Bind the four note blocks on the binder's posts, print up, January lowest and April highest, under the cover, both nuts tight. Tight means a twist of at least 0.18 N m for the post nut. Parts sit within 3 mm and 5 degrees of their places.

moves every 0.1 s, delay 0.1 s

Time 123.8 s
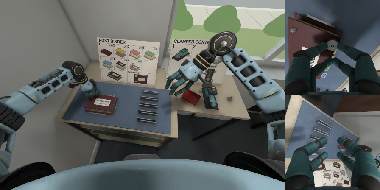C557 R535595319447582479424443469019t519482631i519518631m481518631r481482631e612578278 L423647348508600501494500600019t518517631i519483631m481495627r481507627e394576276

hold
hold
L500499498500501500500
hold
hold
L500498500500492500500t500493498i500511496m500504498r500496498
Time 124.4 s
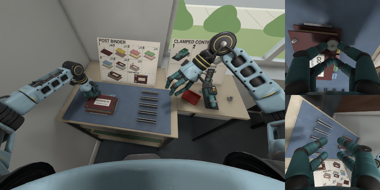C557 R535595319447582479424443469019t519482631i519518631m481518631r481482631e612578278 L423647348508600499505500600019t518517631i519483631m481495627r481507627e394576276

L500498501500482500500t500499500i500499500m500499500r500499500
L499498504500463500500t500502500i500498500m500498500r500502500
L498499507500445500500t500504500i500496500m500496500r500504500
L496499508500432500500t500506500i500495500m500490502r500510502
L494499508500426500500t500506500m500488503r500512503
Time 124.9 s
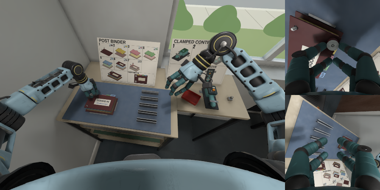C557 R535595319447582479424443469019t519482631i519518631m481518631r481482631e612578278 L423646350508600503464500593025t518521631i519479631m481491627r481509627e395577276

L492499507500425500500t500502500i500498500m500488503r500511503
L491500505500424500500m500492502r500508502e502503501
L490500503500424500500m500495501e502502502
L489499501501424501500m500497501r500503501
L489499499501424501500
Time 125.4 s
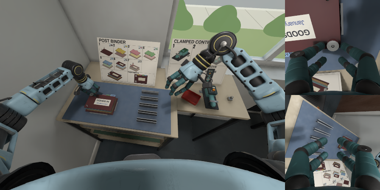C557 R535595319447582479424443469019t519482631i519518631m481518631r481482631e612578278 L419646353502600508401500517032t518524631i519477631m481478630r481522631e395578276

L489499496501424500500
L490499494500424500500
L491499492500424500500m500499500
L493500490500424500500
L495500488500423500500
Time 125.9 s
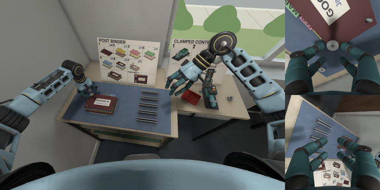C557 R535595319447582479424443469019t519482631i519518631m481518631r481482631e612578278 L415646351494600505436500423032t518524631i519477631m481477631r481523631e396580276

L497500487500423500500e503506500
L499499487500424500500e503505500
L502499488500424500500
L505499489500424500500
L507500490500424500500
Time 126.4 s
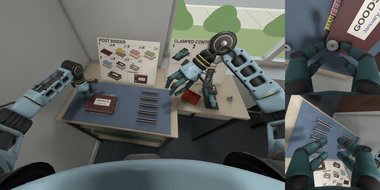C557 R535595319447582479424443469019t519482631i519518631m481518631r481482631e612578278 L414646346493600496545500411032t518524631i519477631m481476631r481523631e397583274

L508500491500424501500
L509500492500424501500
L511499494500424500500
L512499497500424500500e508510499
L512499499500424500500e508509500
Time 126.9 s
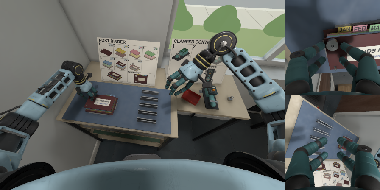C557 R535595319447582479424443469019t519482631i519518631m481518631r481482631e611578278 L418646344500600492600500494032t518524631i519477631m481476631r481523631e400588273

L511500502500424500500
L509500503500428500500
L507500503500447500500
L504500502500469500500
L502500500
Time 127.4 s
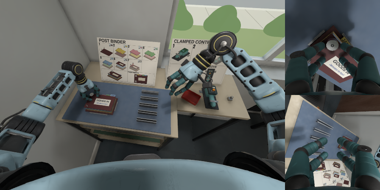C557 R535595319447582479424443469019t519482631i519518631m481518631r481482631e611578278 L422646345506600494572500569032t518524631i519477631m481476631r481523631e402591273

hold
hold
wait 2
L499499498500503500500t500495500i500505500m500505500r500495500
L499499498500505500500
L499499498500507500500t500495500i500505500r500495500
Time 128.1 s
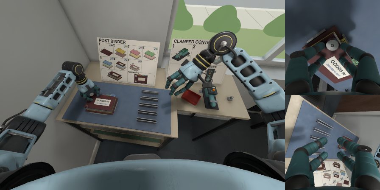C557 R535595319447582479424443469019t519482631i519518631m481518631r481482631e611578278 L422646345506600494568500573027t518522631i519479631m481478631r481521631e403592273

L499499498500510500500t500495500i500505500m500505500r500495500
L498499497500519500500t500499500i500501500m500501500r500499500
L496500496500531500500t500495498i500509497m500507498r500493498
L493500495500549500500t500490496i500516494m500513495r500486495
L491500496500564500500t500487495i500521491m500517493r500482492
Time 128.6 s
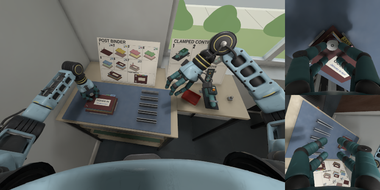C557 R535595319447582479424443469019t519482631i519518631m481518631r481482631e611578278 L421646344505600493581500559022t518519631i519481632m481483631r481516631e402591273

L489499497500573500500
L488499499500578500500t500487495i500521491m500509496e492486505
L488499502500579500500r500493497e492485505
L489499504500580500500
L491499507500580500500
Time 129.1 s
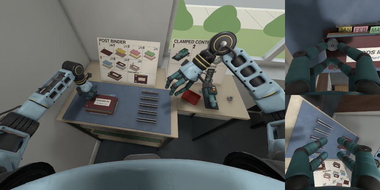C557 R535595319447582479424443469019t519482631i519518631m481518631r481482631e612578278 L416647344496600493591500458019t518517630i519482631m481494627r481505627e399586274

L493499508500580500500
L495499510500580500500
L498499510500580500500
L500499511500580500500
L503499510500580500500
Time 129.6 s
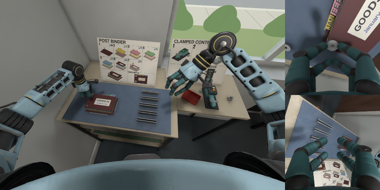C557 R535595319447582479424443469019t519482631i519518631m481518631r481482631e612578278 L414647348492600499514500401019t518517630i519482631m481494627r481506627e397583275

L506499510500580500500
L508499508500580500500e497491504
L510499506500579500500
L511499504500579500500
L512499502500580500500
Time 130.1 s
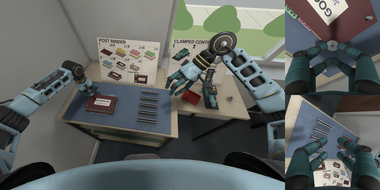C557 R535595319447582479424443469019t519482631i519518631m481518631r481482631e612578278 L416646352496600507413500451019t518517630i519482631m481494627r481506627e396579276

L513499499500580500500
L512499496500580500500
L512499493500580500500
L510499491500580500500
L508499489500580500500
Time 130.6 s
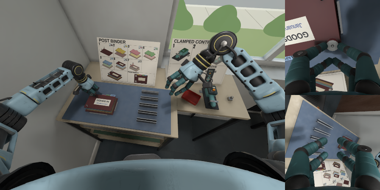C557 R535595319447582479424443469019t519482631i519518631m481518631r481482631e612578278 L421646352504600507417500556019t518517630i519483631m481494627r481506627e395578276

L506499488500580500500e499493502
L504499487500576499500
L502499490500555499500
L500499494500532500500
L500499497500513500500
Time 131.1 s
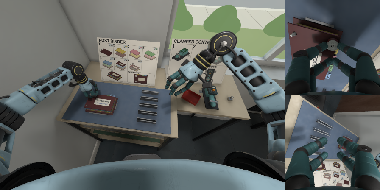C557 R535595319447582479424443469019t519482631i519518631m481518631r481482631e612578278 L423647348508600500495500600019t518518630i519483631m481494627r481506627e394576276

L500499498
hold
hold
L500498500500492500500t500493498i500511496m500504498r500496498
L500497501500482500500t500501500i500501500m500499500r500499500
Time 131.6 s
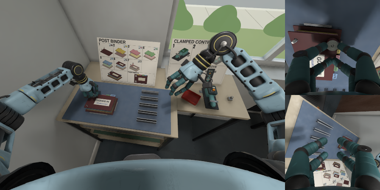C557 R535595319447582479424443469019t519482631i519518631m481518631r481482631e612578278 L423647348509600499506500600019t518517630i519483631m481494627r481506627e394576277

L499497504500462500500t500502500i500498500m500498500r500502500
L498498507500445500500t500504500i500496500m500496500r500504500
L496499508500432500500t500505500i500494500m500491502r500511502
L495500508500427500500t500505500m500489503r500513503
L492499507501424500500t500501500i500498500m500489503r500512503
